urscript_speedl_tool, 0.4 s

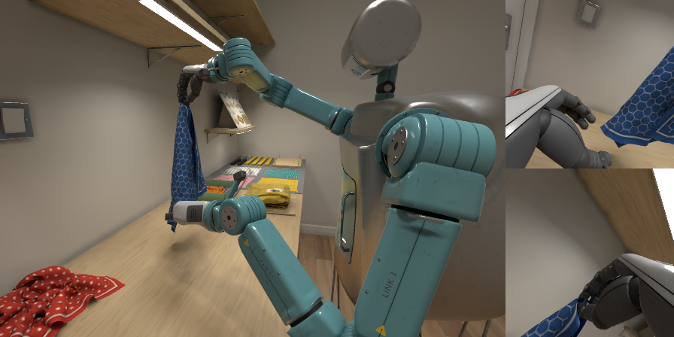R -198 -29 757, -45 81 38, -63 -59 51, 0, tips 16 41 122, 21 55 125, 4 56 124. L -150 254 598, -15 45 88, 99 5 15, 47, tips 15 -16 124, 21 -78 125, 4 -78 125. Base. Camera 1220, 0 22 98, 100 -1 0

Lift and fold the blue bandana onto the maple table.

speedl(in_tool([0.032, 0.032, 0.025, -0.03, -0.11, 0.19]), a=5) # right
rq_move(255) # right
set_thumb([0.000, 0.000, 0.000]) # right
set_index([0.000, 0.000, 0.000]) # right
set_middle([0.000, 0.000, 0.000]) # right
speedl(in_tool([0.015, 0.040, 0.032, 0.40, 0.02, -0.21]), a=5) # left
rq_move(131) # left
set_thumb([0.000, 0.000, 0.000]) # left
set_index([0.000, 0.000, 0.000]) # left
set_middle([0.000, 0.000, 0.000]) # left
set_base([0.000, 0.000, 0.000])
